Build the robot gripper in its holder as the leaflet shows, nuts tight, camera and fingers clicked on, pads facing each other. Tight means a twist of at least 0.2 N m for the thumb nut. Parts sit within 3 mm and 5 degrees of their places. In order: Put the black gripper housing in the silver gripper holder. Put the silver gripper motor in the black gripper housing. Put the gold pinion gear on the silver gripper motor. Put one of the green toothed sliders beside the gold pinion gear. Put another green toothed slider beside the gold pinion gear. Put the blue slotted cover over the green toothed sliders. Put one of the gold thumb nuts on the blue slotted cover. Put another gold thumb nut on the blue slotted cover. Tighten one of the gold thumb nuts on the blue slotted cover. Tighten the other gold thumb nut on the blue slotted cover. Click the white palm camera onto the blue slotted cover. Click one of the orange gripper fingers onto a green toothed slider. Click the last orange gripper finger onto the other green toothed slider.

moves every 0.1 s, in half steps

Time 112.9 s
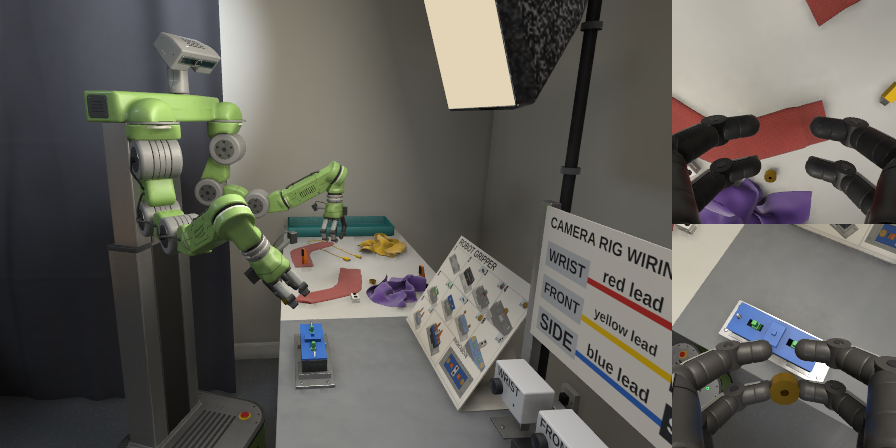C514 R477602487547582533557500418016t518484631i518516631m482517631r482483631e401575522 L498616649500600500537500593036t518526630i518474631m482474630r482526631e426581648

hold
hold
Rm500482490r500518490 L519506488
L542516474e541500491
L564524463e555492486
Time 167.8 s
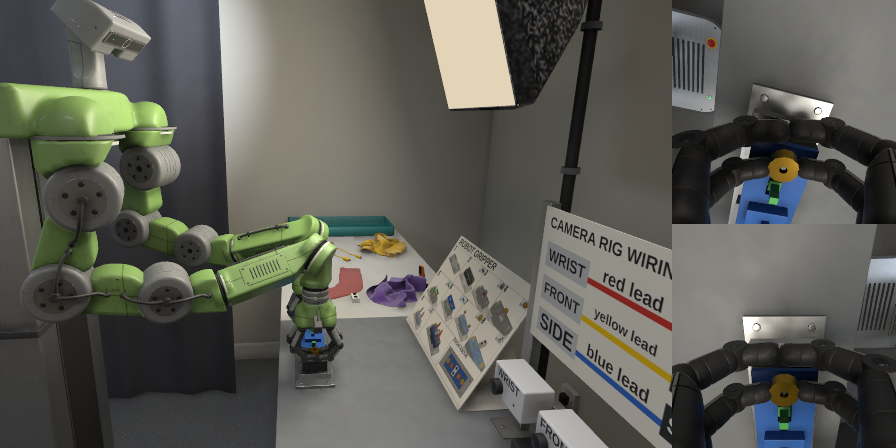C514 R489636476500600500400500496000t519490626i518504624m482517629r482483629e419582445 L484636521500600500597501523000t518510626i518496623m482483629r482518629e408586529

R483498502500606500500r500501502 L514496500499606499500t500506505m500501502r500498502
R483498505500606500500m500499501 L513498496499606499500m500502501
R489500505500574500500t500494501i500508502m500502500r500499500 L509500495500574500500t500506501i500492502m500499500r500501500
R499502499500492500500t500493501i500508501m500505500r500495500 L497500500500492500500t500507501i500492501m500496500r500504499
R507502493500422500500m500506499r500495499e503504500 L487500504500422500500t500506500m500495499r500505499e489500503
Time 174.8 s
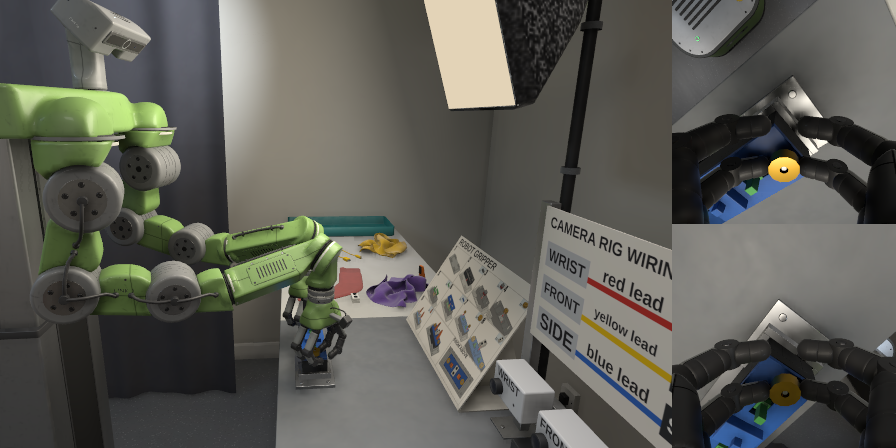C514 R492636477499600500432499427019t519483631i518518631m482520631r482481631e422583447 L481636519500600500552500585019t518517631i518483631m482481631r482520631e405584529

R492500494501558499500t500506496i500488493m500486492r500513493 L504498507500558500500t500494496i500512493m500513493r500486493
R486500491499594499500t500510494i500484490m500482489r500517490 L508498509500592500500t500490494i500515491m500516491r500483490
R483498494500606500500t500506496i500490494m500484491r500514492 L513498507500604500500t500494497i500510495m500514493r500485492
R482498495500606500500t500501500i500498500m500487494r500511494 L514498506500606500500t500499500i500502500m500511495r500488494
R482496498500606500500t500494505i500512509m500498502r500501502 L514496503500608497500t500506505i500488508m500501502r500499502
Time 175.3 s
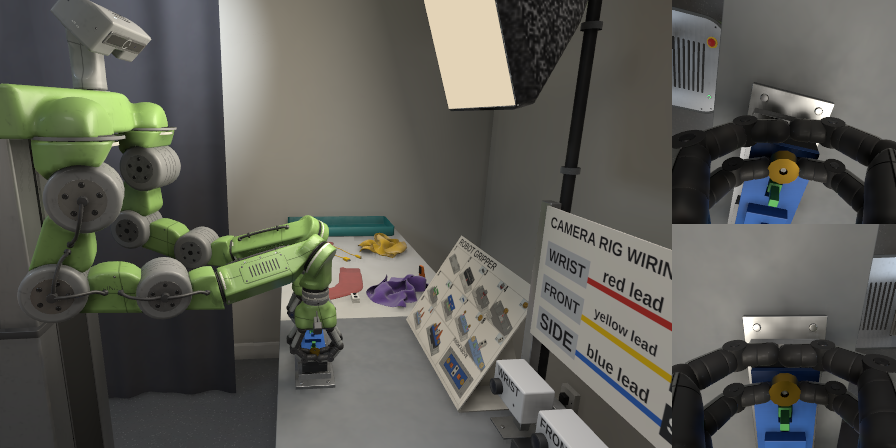C514 R489636476500600500400500496000t519490625i518504623m482517629r482483629e418580445 L484636521499600499597501524000t518510626i518496623m482483629r482517629e409587529

R482496504500606500500i500512508 L513498499500608497500r500498502
R481498507500606500500 L513498496500606500500
R487502504501574501500t500494502i500508502m500501500r500499500 L507500496500572500500t500505501i500492501m500498500r500501500
R500502497501492501500t500493501i500508500m500506499r500496499 L497502500500492500500t500507501i500492500m500495500r500504499
R507500493499422501500m500506499r500495499 L487500504501422499500m500494500r500505499
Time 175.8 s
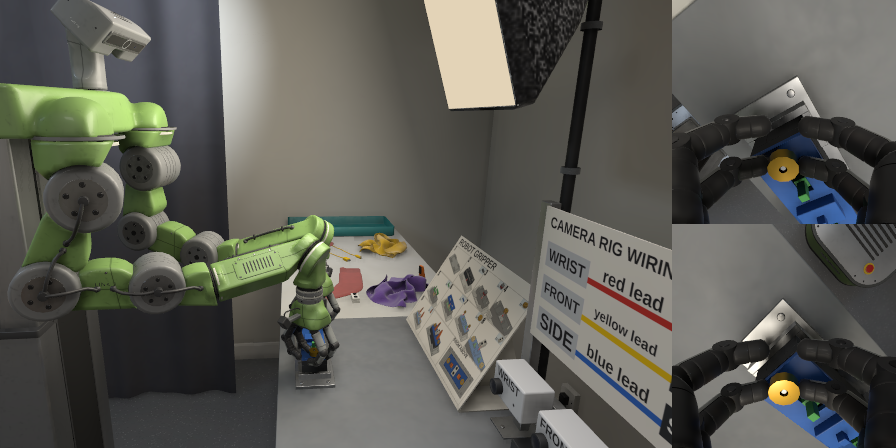C514 R487636477500600500417500555022t519481631i518519631m482519631r482480631e416578444 L487636520499600500593501462022t518519631i518481630m482480631r482520631e412589529

R511498495500396500500m500506499 L482498504501396499500t500504500r500505499
R514498497500392500500m500502500r500498500 L480498500500392500500m500499499r500502499
R514498500500392500500 L482500495500392500500
R514498503500392500500t500506500i500496500m500495500r500505500 L485500493500394500500t500493500i500504500m500505499r500495500
R514498506501392499500i500495500e510508504 L486498488500394500500t500494500i500505500m500505500e487490498
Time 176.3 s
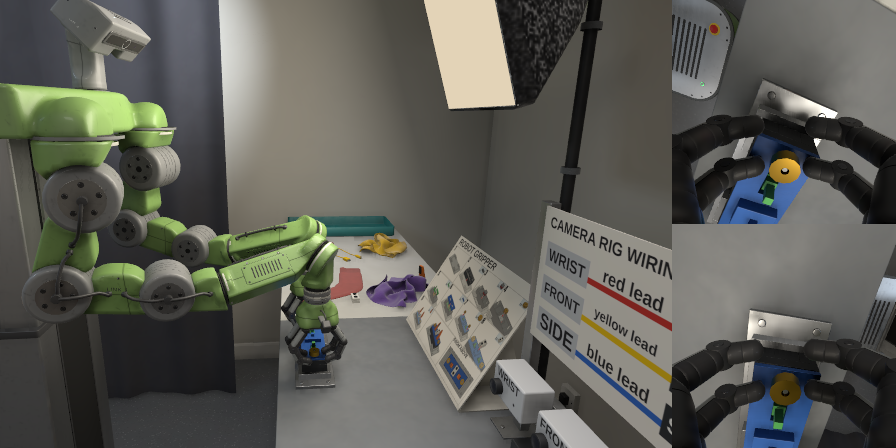C514 R491636476499600500409499460027t519479631i518522630m482523631r482477631e421582446 L482636520500600500582500557028t518522631i518478630m482478630r482523630e406585529

R510500507501410499500m500495500r500505500 L489498491500408500500m500505500
R504498504499452499500t500498499i500499500m500499499r500501499 L493498496500450500500t500498500i500504500m500504500
R501498501499486499500t500501497i500494497m500493496r500507496 Lt500500499i500503498m500504498r500496498
Rt500506495i500487493m500486492r500513492 Lt500496496i500510494m500510494r500489494
Rt500511494i500483490m500481490r500518490 Lt500492494i500515491m500516490r500482490
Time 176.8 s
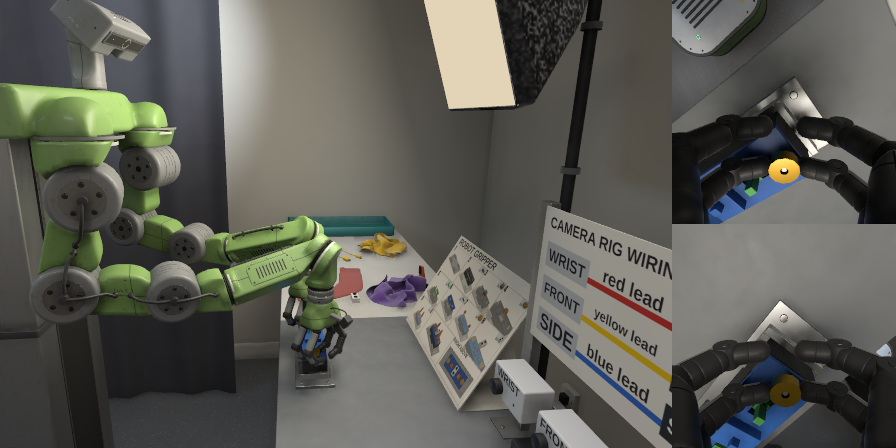C514 R492636477500600500433500426013t519484628i518513628m482518629r482483629e422583447 L481636519500600500551500586015t518516629i518485628m482482630r482519630e405584529

R497498500t500508497i500489494m500484492r500516492 Lt500493496i500511494m500515492r500484492
R496496498501516499500t500501500i500498500m500487494r500512494 L500498500500516500500t500498499i500503499m500512494r500488494
R490496496501554499500t500493506i500512508m500499502r500500502 L504496504499554499500t500506505i500489507m500501501r500499501
R486498494500586500500m500498502r500500502e490498496 L508496509499586499500i500489508m500502502r500498502e506504500
R483498494501598501500r500500502 L511498509500600500500
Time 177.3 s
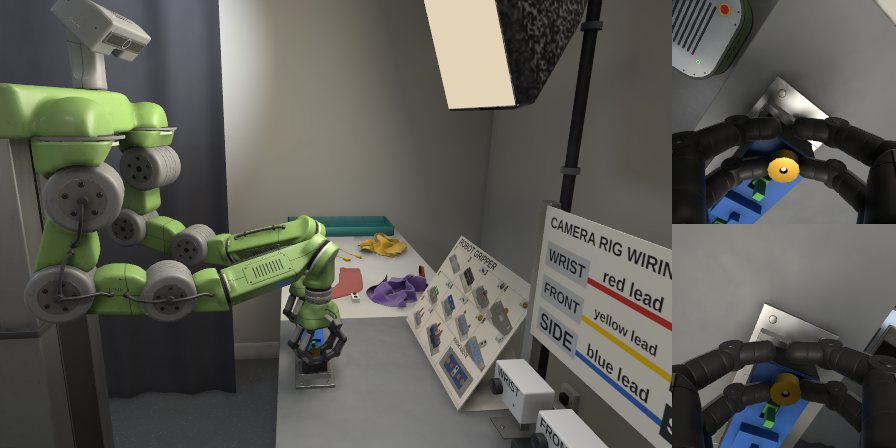C514 R491636476501600500411501454011t519485630i518512629m482519631r482483631e420582446 L482636520500600499579500562011t518514629i518488629m482482631r482519631e406585529

R483500497501600501500 L513500507500602500500r500496500
R484502498499602501500m500496499r500502500 L514500503500600500500m500504499
R484500501499602501500r500503500 L514500500500600500500r500496499
R484500504500600500500r500503499 L514500497501602499500m500505499
R487500504500568500500t500496499i500504500m500500498r500499499e494490500 L509500497500570497500t500504501i500495500m500500499r500501499e514524497
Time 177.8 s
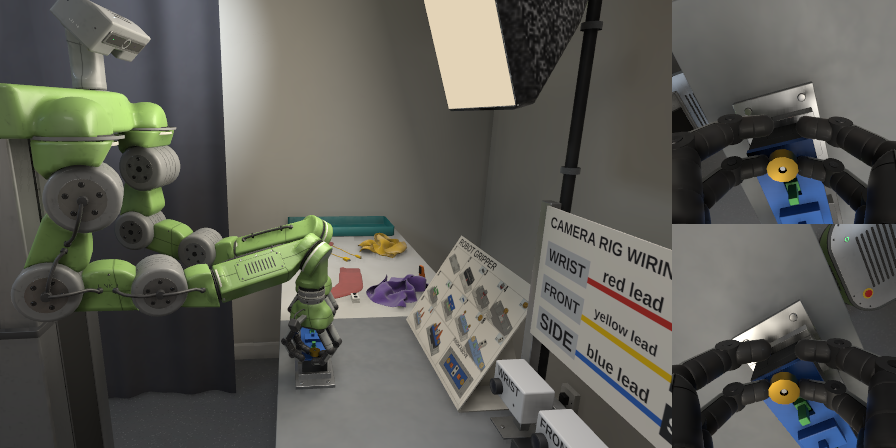C514 R487636476500600500411500546016t519484631i518516630m482518632r482482632e417578444 L486636521499600500596501472016t518516630i518484631m482482632r482517632e411588529

R499500499500492500500t500494499i500507500m500504498r500496498 L494500500500492500500t500507500i500493499m500497498r500504498e500512500
R509500495500428500500t500494500i500506500m500505498r500495498 L486500503500426500500t500506500i500494500m500496498r500505498
R513498496500402500500 L484498501500400500500i500496500m500496499r500505499
R514498497500398500500m500503500r500498500 L482498498500398500500r500503500
R513498502500400500500m500501501 L482498495500400500500
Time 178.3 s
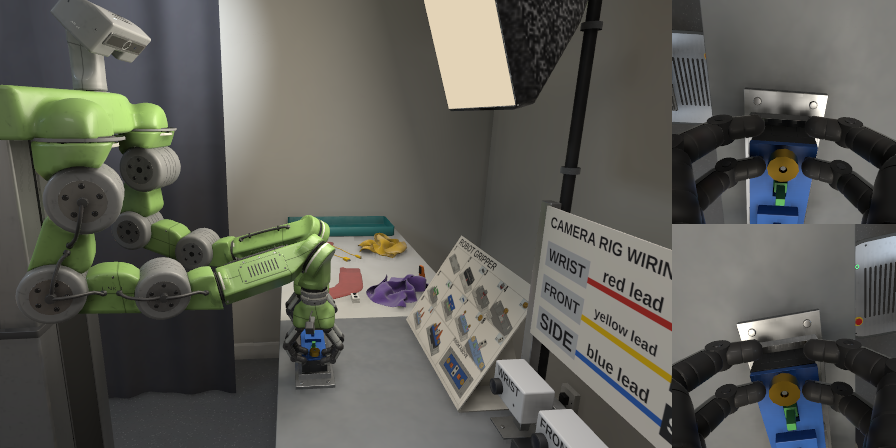C514 R489636476500600500400500494029t519477631i518523630m482522630r482477630e419581445 L484636521500600500597500525029t518523631i518478631m482478630r482523630e408587529

R513498505500400500500t500507500i500496500m500496501r500504501 L485498493500400500500t500493500i500505500m500504501r500496501
R511498506500400500500i500495500 L487498490500400500500
R508498506501416499500t500505500i500495500m500495500r500505500 L489500491500416500500t500495500i500505500m500505500r500495500
R504498504500456497500t500498499i500499499m500499499r500501499 L493500496500454500500t500502499i500501499m500501499r500499499
R497500500499504499500t500501498i500494497m500493496r500506497 L497500500500504500500t500499498i500506497m500506497r500493497
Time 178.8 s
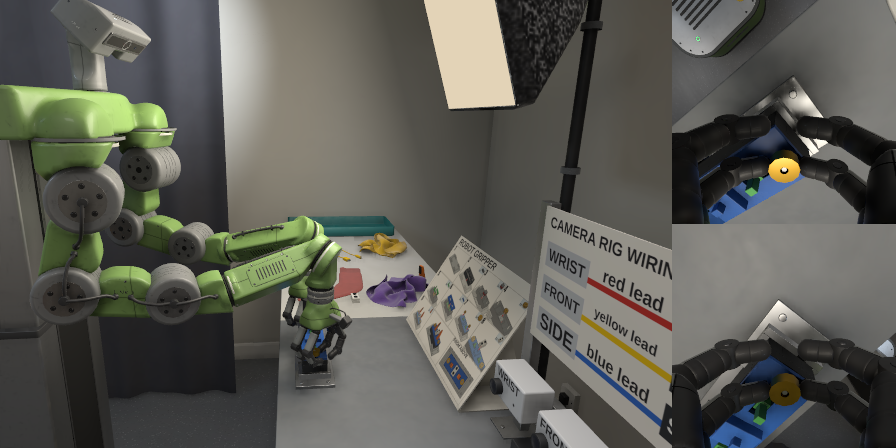C514 R492636477500600500432500427019t519483631i518518630m482520631r482481631e422584446 L481636519501600500552500585019t518517630i518482631m482482631r482520631e405584529

R492498494500554500500t500506495i500488493m500486492r500513493 L506498506500556500500t500494496i500512493m500512493r500487493
R487498493500588500500t500510494i500484491m500481489r500518490 L508498509500588500500t500490495i500516491m500516491r500482490
R485498493500600500500t500507496i500489494m500484491r500515491 L511498509500600500500t500494496i500510494m500514492r500485491
R485498495500602500500t500501500i500498500m500487494r500512494 L511498506500602500500t500499500i500502500m500511495r500488494
R483496497500602500500t500494506i500512509m500499502r500501502 L513496502500602500500t500506505i500488508m500501502r500498502
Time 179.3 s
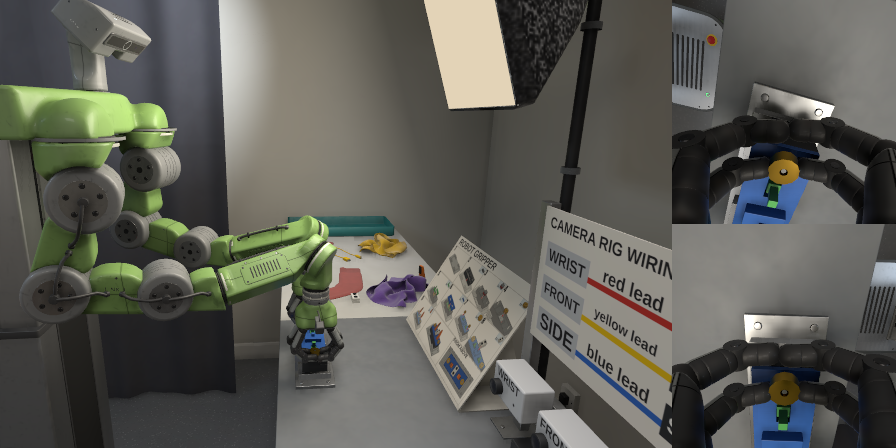C514 R489636476500600500400500492000t519490625i518504623m482517629r482483629e419581445 L484637521499600499596501527000t518510626i518496623m482483629r482518629e408587529

R483496500500600500500t500494505i500512508 L514496500501600499500t500506505
R483498502500600500500i500509505 L513496496500600497500
R487502504500568500500t500494501i500507501m500502500r500499500 L507500496500570500500t500506501i500492502m500499500r500501500
R499502499500492500500t500492501i500508500m500505499r500495499 L497500500500492500500t500507501i500492501m500495500r500504499
R507500493500426500500m500506499e506504500 L486500503500426500500t500506500m500494499r500505499e489498503
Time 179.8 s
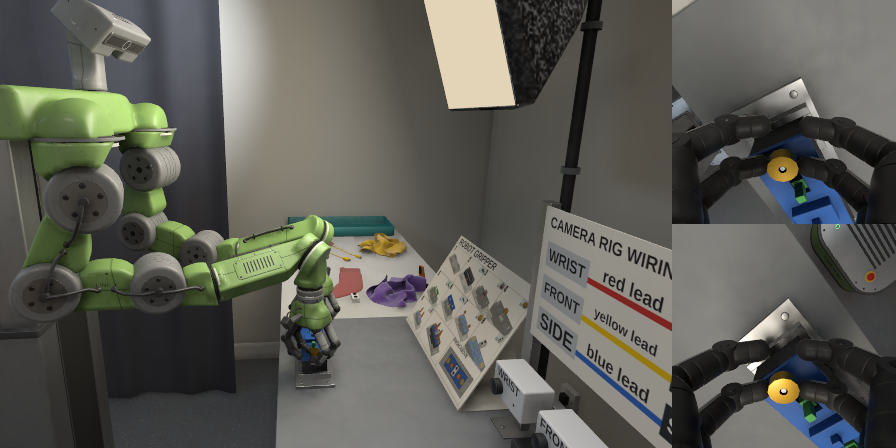C514 R487636476501600500413501548022t519481631i518518630m482520631r482480631e416578444 L486636521499600500595501469022t518519631i518481631m482480632r482519632e411589529

R511498495500402500500m500504499r500495499 L482500501500400500500i500496500r500504499
R513498499500398500500r500498500 L482500498500396500500m500499499
R514498503500398500500r500500499 L485498495500398500500
R514498503500398500500t500507500i500496500m500495500r500505500 L486498494500400500500t500494500i500505500m500505500r500495500
R511498506500400500500t500506500i500495500 L486498491500400500500
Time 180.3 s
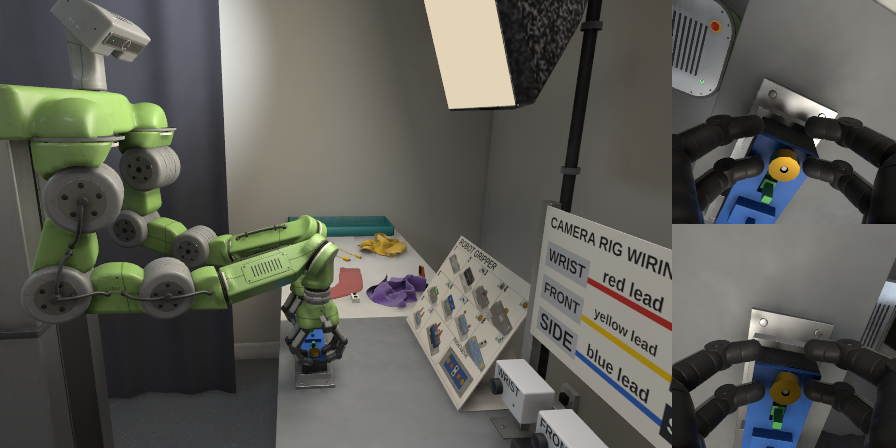C514 R491636476500600500410500457028t519478631i518522630m482523630r482477630e420581446 L482636520500600499581500559028t518521630i518478631m482477631r482523631e406586529

R510498507500416500500r500505500 L487500490500414500500i500505500m500505500r500495500
R504498504501456499500t500502499i500496500m500496500r500505500 L493500496500454500500t500502500i500501500m500501500r500499500
R497500500501504499500t500500498i500497498m500496498r500504498 L499500501500504500500t500499498i500507496m500506496r500493496
R492500494499554499500t500504496i500490494m500489494r500510494 L504498507500556500500t500494496i500513493m500513493r500486493
R486500491500588500500t500508494i500485491m500483490r500516490 L508498509500588500500t500490494i500517490m500518490r500482490
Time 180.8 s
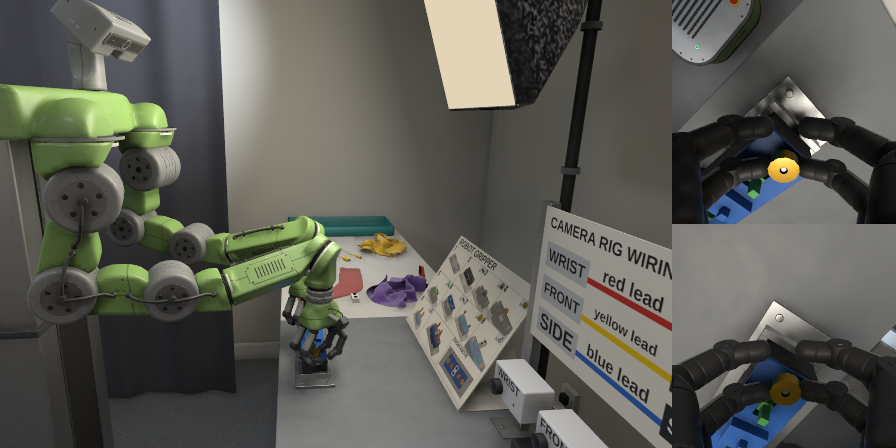C514 R492636477500600500425500434017t519483630i518516629m482519630r482482630e421582446 L481636519500600500560500580017t518517629i518485629m482482630r482518630e405585529

R483498494500600500500t500507496i500488494m500485492r500514492 L511496509500600500500t500493496i500511494m500515492r500485491
R483496497500602500500t500503499i500496499m500487494r500512494 L511496506500602500500t500499500i500502500m500512494r500488494
R483496500500600500500t500494506i500511508m500499502r500501502 L513496502500602500500t500506505i500488508m500501502r500499502
R483496502500600500500t500494505 L514496500499600499500t500506505
R483498505500600500500 L513498496499600499500
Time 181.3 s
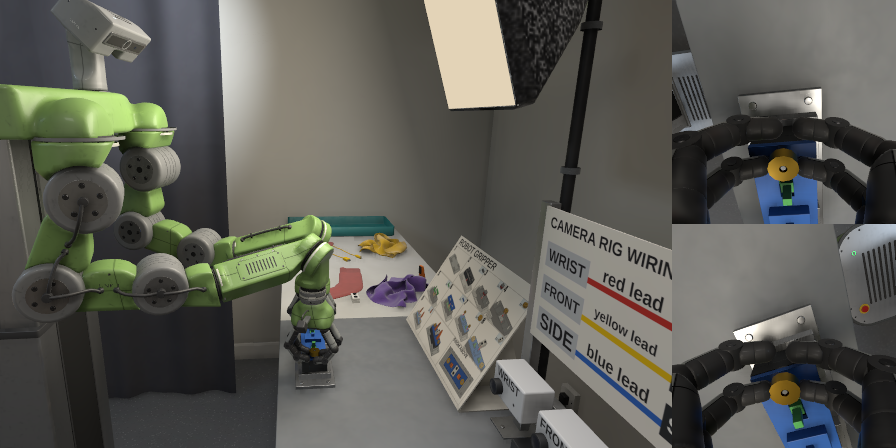C514 R488636476500600500402500520007t519487629i518509627m482518631r482483631e417577444 L485636521499600500600501499006t518513628i518491627m482482631r482518631e410588529

R489500505500570500500t500495501i500508502m500501500r500498500 L509500497501570499500t500505501i500492502m500499500r500502500
R500500497500492500500t500493500i500508500m500505499r500495499 L497500500501492499500t500507501i500491501m500495500r500505499
R509500495500426500500m500506499r500494499 L486500503500426500500t500506500i500493500m500495499r500506499
R513500496500402500500 L483500502500400500500m500495499r500504499
R513498499500398500500m500502500r500499500e510508502 L483500500500398500500m500498500e484492501
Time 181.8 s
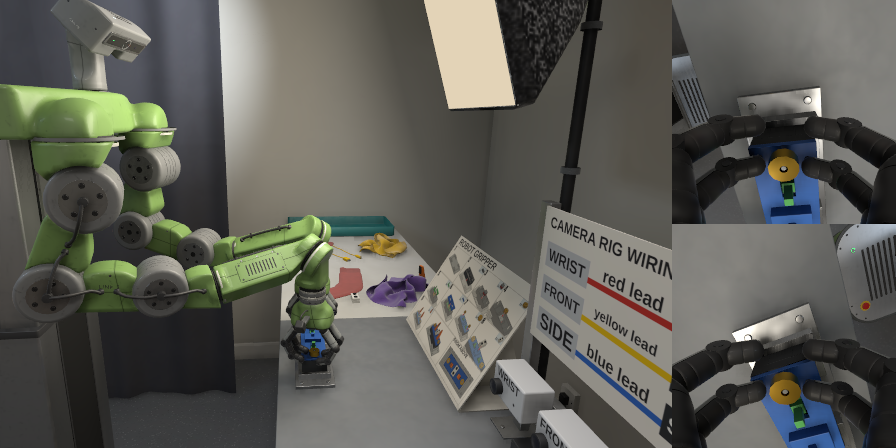C514 R489636476501600500401500514028t519478630i518522630m482523631r482477631e418580445 L485636521500600500600500506028t518522630i518478631m482477631r482523631e409587529

R513498499500398500500 L482498495500398500500
R514498503500398500500t500506500i500496500m500495500r500505500 L485498493500398500500t500493500i500505500m500505500r500495500
R513498507500400500500i500495500r500505500 L486500491500398500500t500494500
R510500507500416500500m500495500r500505500 L489498491500414500500i500505500m500506499r500495500
R503500503499456499500i500496500m500499500r500504500 L494498494500456500500t500502500i500501499m500501499r500499499
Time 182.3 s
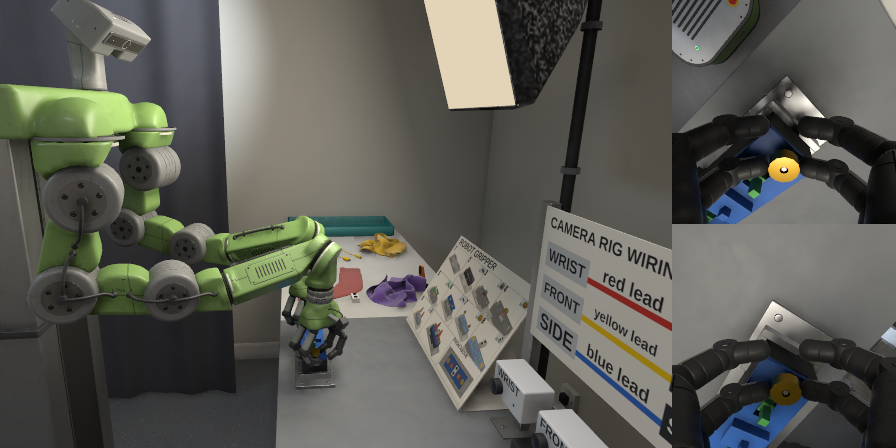C514 R492636477499600500428500430019t519483630i518518630m482520631r482481631e422582446 L481636519500600500556500583019t518517630i518482631m482481631r482520631e405584529

R496498498500504497500t500499499i500497498m500495497r500504498 L499498499500506500500t500499498i500506496m500507496r500493496
R490498496501554499500t500503497i500491495m500488494r500510494 L503500506500556500500t500494496i500512493m500513493r500486493
R487498493500588500500t500508495i500485491m500482490r500516490 L508498509500588500500t500490494i500516491m500517490r500482490
R485498493500600500500t500507496i500488493m500484491r500515491 L511496509500600500500t500493496i500511494m500515492r500484491
R485498495500600500500t500503499i500495498m500487493r500513493 L513498507500600500500t500498500i500503500m500512494r500487494
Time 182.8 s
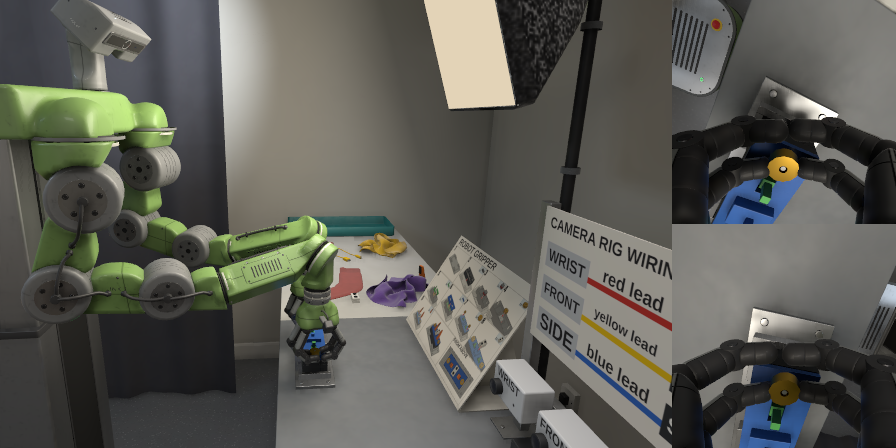C514 R490636476500600500404500473000t519489626i518505623m482517629r482483629e419580445 L483636520500600500589501545000t518510625i518496622m482483629r482517629e407586529

R482496498500600500500t500495505i500511507m500499501r500501501 L513498505500600500500t500506505i500488508m500501502r500499502
R483496500500602500500i500512508m500499502 L513496502499602499500t500506505
R484498504500602500500r500502501 L513498499499602499500
R487500504500570500500t499494501i500508502m500502500r500498500 L507500499501570499500t500506501i500492502m500499500r500501500
R499500499501492501500t500492501i500508501m500505500r500495500 L496500501501492499500t500508501i500492501m500496500r500505500
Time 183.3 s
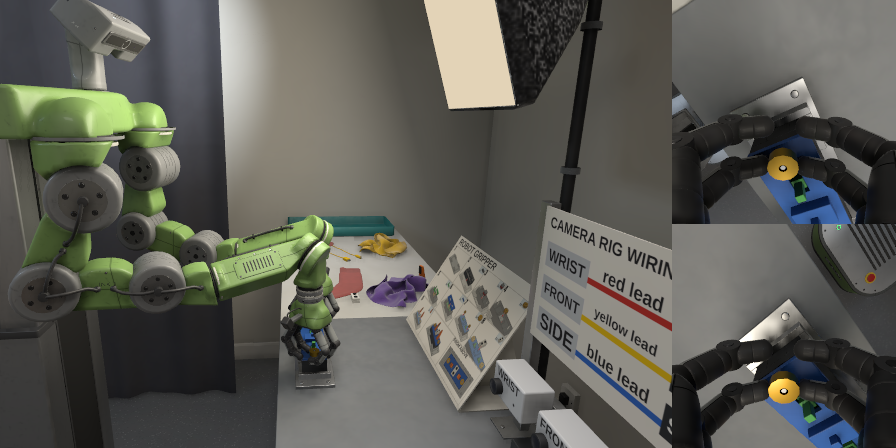C514 R487636477501600500417501556016t519484631i518516630m482518631r482481632e416577444 L487636520499600500592500461017t518516630i518484630m482481631r482518632e412589529

R509500495500426503500t500493500m500506499r500495499 L487500504500426500500m500495499r500506499
R513498496500400500500i500504500m500504499 L483500502500400500500t500503500r500505499
R514498497500398500500m500501500 L483500500500398500500m500498500
R513498502500398500500r500501500e511506503 L483498494500398500500r500500499e484492501
R513498505501398499500t500507500i500495500m500495500r500505500 L485498493500398500500t500493500i500505500m500505500r500495500
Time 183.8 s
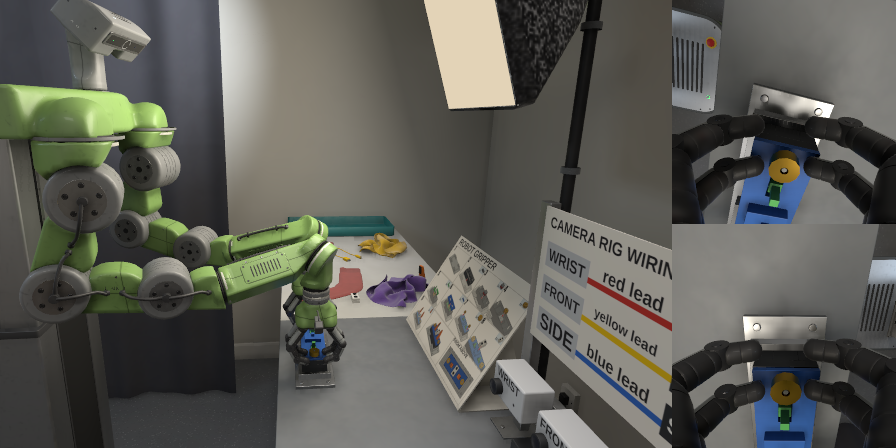C514 R490636476500600500403500475030t519477631i518523631m482523631r482476631e420580445 L483636521500600500591500542029t518523630i518478631m482477631r482524630e407586529

R513500507501400499500t500506500 L487498490500398500500t500494500
R510498507501416499500i500495500m500495500r500505500 L489500491500414500500t500496500i500505500m500505500
R503498503499454499500t500502500i500497500m500499500r500504500 L492498494500454500500t500498500i500503500m500504500r500495500
R500498500499486499500t500499499i500497498m500496498r500503498 L496498498500486500500t500500499i500505498m500504498r500496498
Rt500503497i500491495m500490495r500510495 Lt500496497i500510494m500511494r500489494
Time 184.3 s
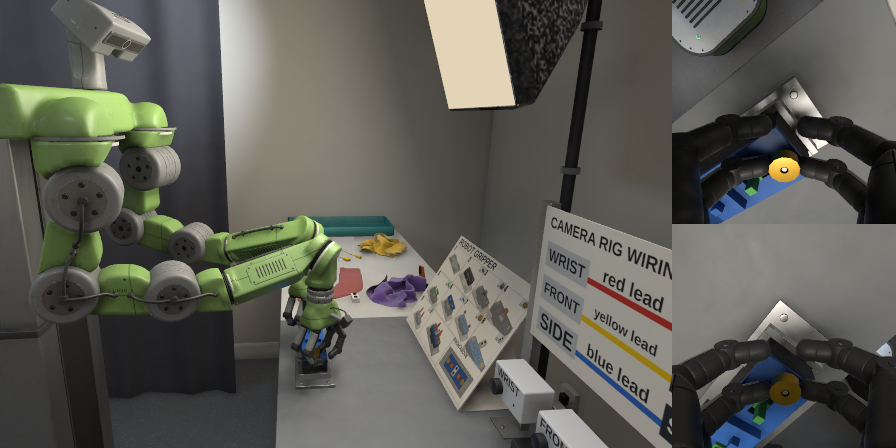C514 R492636477500600500433500426018t519483631i518517631m482519631r482482631e422582447 L481636519500600500551500586017t518516631i518483631m482482631r482519631e405584529

Rt500507495i500485491m500484491r500515491 Lt500493495i500515491m500516491r500484491
R496498498500518500500i500489494m500485492r500514492 L501498501500518500500t500495497i500509495m500513493r500487493
R490498496500558500500t500502499i500496498m500488494r500511494 L506498506500558500500t500499500i500502500m500510495r500490495
R486498494501592499500t500495504i500511507m500498501r500501501e489500494 L508496509500592500500t500505504i500489507m500501501r500498501e508504500
R483498494501604499500 L511496509500604500500t500505504
